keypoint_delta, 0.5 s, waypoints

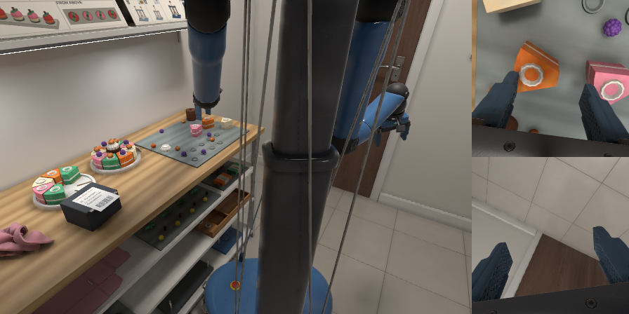R 629 508 1007, 28 93 23, -96 29 -2, 94. L -161 519 1303, 0 100 0, -47 0 -88, 71. Base. Camera 603, 0 51 86, 100 0 0

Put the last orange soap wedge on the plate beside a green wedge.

R500500500 L510502514498500500500500499
